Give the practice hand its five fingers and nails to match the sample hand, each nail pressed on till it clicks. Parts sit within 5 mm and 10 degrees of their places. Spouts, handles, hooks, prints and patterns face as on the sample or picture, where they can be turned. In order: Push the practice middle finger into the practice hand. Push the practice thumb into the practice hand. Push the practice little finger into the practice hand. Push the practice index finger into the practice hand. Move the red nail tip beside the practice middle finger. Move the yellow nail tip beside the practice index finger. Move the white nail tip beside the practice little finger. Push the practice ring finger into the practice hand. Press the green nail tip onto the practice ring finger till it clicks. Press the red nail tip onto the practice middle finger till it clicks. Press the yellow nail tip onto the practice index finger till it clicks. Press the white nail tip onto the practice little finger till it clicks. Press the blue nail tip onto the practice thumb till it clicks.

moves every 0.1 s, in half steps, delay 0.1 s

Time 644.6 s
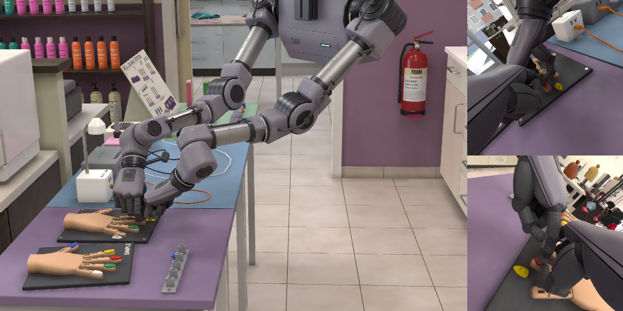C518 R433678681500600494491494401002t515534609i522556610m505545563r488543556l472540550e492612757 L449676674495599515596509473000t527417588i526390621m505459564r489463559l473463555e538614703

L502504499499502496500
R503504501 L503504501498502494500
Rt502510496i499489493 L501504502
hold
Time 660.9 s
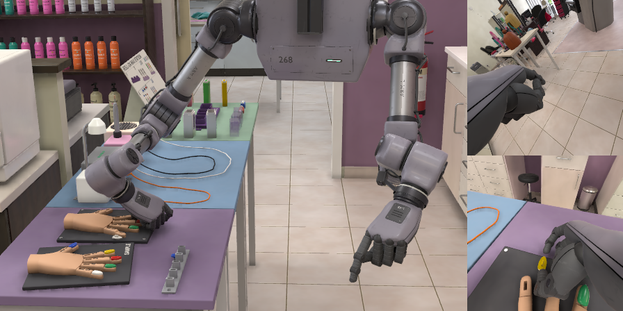C518 R441682686495586551599512490016t515524609i523569609m505543574r489540566l473537560e447623733 L563653551488599499565509576000t527417588i526390621m505459564r489463559l473463555e595631645

hold
hold
Rt500502500i500498500
Rt500506500i500495500
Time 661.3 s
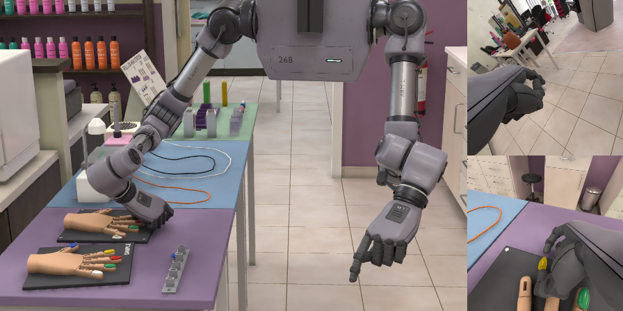C518 R441682686494586551599512492016t515525609i523568609m505543574r489540566l473537560e447623733 L563653551488599499565509576000t527417588i526390621m505459564r489463559l473463555e595631645

Rt500505500
Ri500495500
Rt500497500i500499500
Rt500499499i500498499m500500499r500500499l500500499
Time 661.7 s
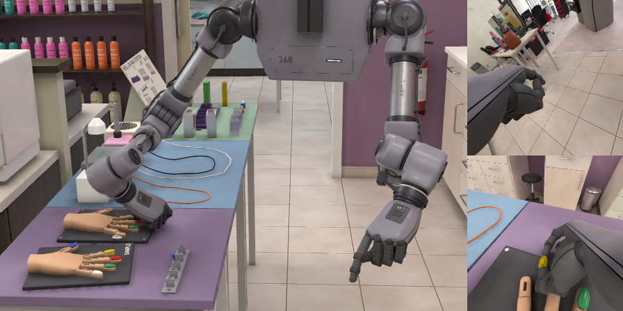C518 R441682686494586551599512492010t515528609i522564610m505543574r489540566l473537560e447623733 L563653551488599499565509576000t527417588i526390621m505459564r489463559l473463555e595631645

Rt501501498i500498498m500500497r500500497l500500497
Ri500497499
Rt500502500m500500497r500500497l500500497
Rm500500497r500501498l500501498
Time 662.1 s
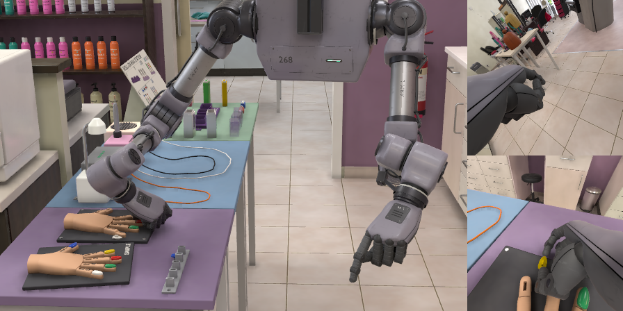C518 R441682686494586551599512492010t516528608i522563609m505544571r489540563l473537557e447623733 L563653551488599499565509576000t527417588i526390621m505459564r489463559l473463555e595631645

Rr500501498
R500498500m500500498
R500488500
R500476500
